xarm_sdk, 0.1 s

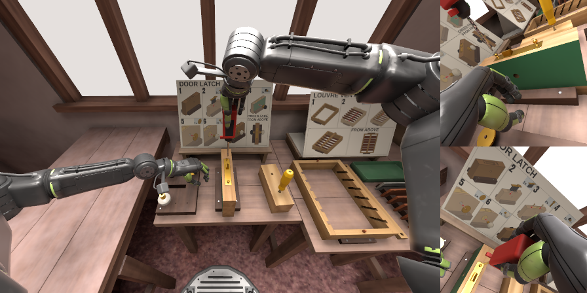R 507 -21 333, -1 1 -100, 100 2 -1, 36, tips 15 20 125, 21 70 126, 4 71 126, -12 71 122, -28 64 109. L 438 74 87, 2 -34 -94, -52 80 -30, 17, tips 15 -31 124, 24 -63 125, 7 -63 126, -10 -40 66, -21 -39 59. Base. Head 0 43. Camera 106 1 593, 72 0 -69, 0 -100 0
right.set_servo_cartesian([506.7, -20.5, 333.0, -179.3, -0.6, 91.1])
right.set_gripper_position(316)
right.move_thumb(14.9, 20.0, 124.5)
right.move_index(20.7, 70.5, 125.6)
right.move_middle(4.0, 71.0, 125.5)
right.move_ring(-12.1, 70.8, 121.5)
right.move_little(-27.6, 64.4, 109.1)
left.set_servo_cartesian([438.1, 74.3, 87.3, -162.3, -8.9, -150.0])
left.set_gripper_position(150)
left.move_thumb(14.6, -30.9, 124.3)
left.move_index(23.7, -62.6, 125.4)
left.move_middle(6.6, -63.0, 125.6)
left.move_ring(-9.7, -40.0, 66.1)
left.move_little(-21.5, -39.1, 59.2)
base.move(0.0, 0.0, 0.0)
head.move(0.0, 43.5)

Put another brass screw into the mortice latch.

right.set_servo_cartesian([501.9, -17.5, 330.0, -179.3, -0.6, 91.1])
right.set_gripper_position(185)
right.move_thumb(16.8, 62.0, 108.6)
right.move_index(20.6, 45.7, 117.6)
right.move_middle(4.8, 58.2, 121.3)
right.move_ring(-11.9, 64.9, 119.7)
right.move_little(-27.5, 64.4, 109.1)
left.set_servo_cartesian([438.0, 74.4, 87.4, -162.3, -8.9, -150.0])
left.set_gripper_position(151)
left.move_thumb(14.6, -31.0, 124.3)
left.move_index(23.6, -63.2, 125.4)
left.move_ring(-9.7, -40.0, 65.5)
left.move_little(-21.3, -39.1, 59.2)
base.move(0.0, -0.1, 0.0)
